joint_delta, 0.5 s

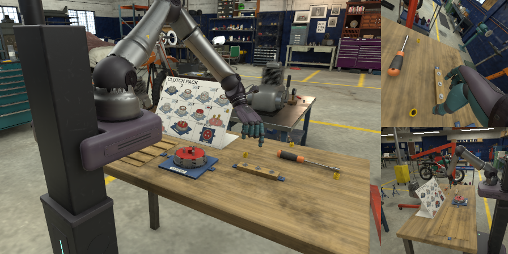R joints -13 56 -34 96 -16 42 116, 490 -216 101, 2 -5 -100, -38 -92 4, 54, tips 15 -2 124, 15 89 126, 6 43 74, -10 40 66, -22 39 60. Torso joints 798. Base. Camera -372 -612 489, 73 59 -34, 63 -78 0

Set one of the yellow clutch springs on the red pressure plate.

R598626401433510255586472t500521500i500485500m500500500r500500500l500500500 B500500500
